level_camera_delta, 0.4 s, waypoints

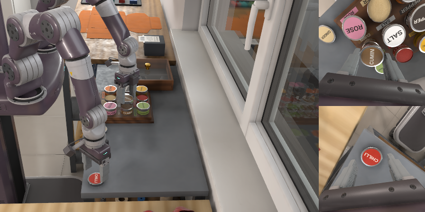R -155 850 881, 0 100 1, -77 -1 64, 70. L -82 795 1259, 0 100 0, 64 0 77, 54. Base. Camera 893, 3 55 83, 100 -6 0

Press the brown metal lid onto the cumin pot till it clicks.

R500500500 L501528497500500500490 B500500500
